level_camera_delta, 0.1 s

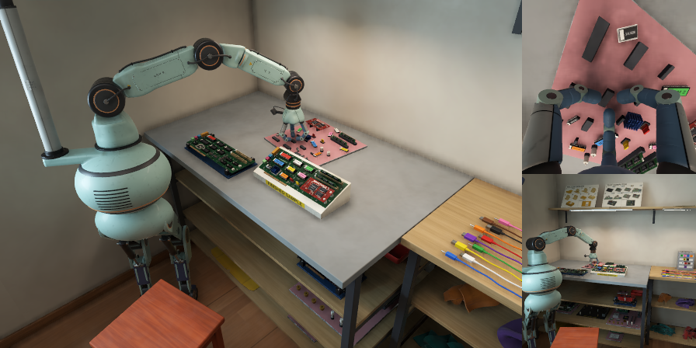R 89 788 1432, -1 100 0, 85 1 53, 25, tips 0 -20 132, 17 10 132, -17 10 132. Base. Camera 805, -3 55 83, 100 6 0

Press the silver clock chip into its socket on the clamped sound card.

R500506500500500500501t500500500i500500500m500500500 B500500500
